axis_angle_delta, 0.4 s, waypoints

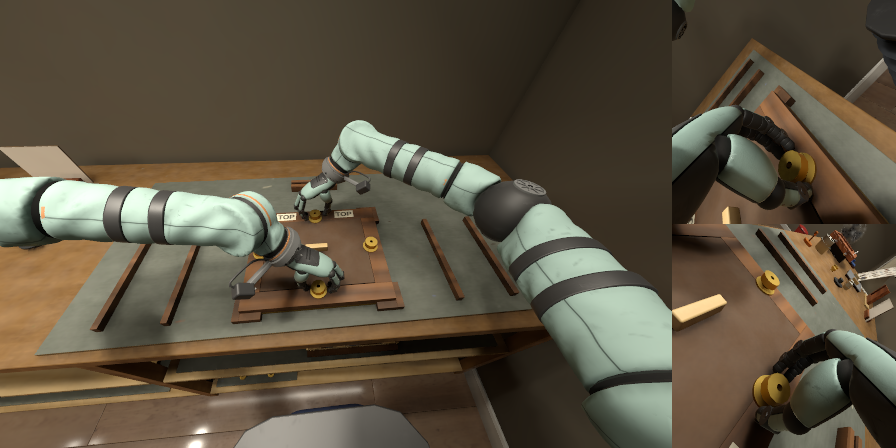R 583 -1 52, 0 -1 -100, -8 100 -1, 36, tips 12 15 104, 20 63 106, 6 64 105. L 384 -1 53, 0 0 -100, 3 100 0, 35, tips 12 -15 105, 20 -63 105, 5 -63 105. Base. Camera 183 -9 462, 66 -8 -75, -9 -100 2

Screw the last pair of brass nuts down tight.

right position: 0.0 0.2 -0.1; rotation: 0.04 0.00 1.00 13.5; gripper: 2.2; thumb: 0.1 0.7 0.0; index: -0.1 -0.8 -0.1; middle: 0.0 -0.8 0.0
left position: 0.0 0.0 -0.1; rotation: -0.05 -0.03 -1.00 0.9; gripper: 2.0; thumb: 0.0 -0.9 0.0; index: 0.1 0.8 0.0; middle: 0.0 0.8 0.0
base: 0.0 0.0 0.0
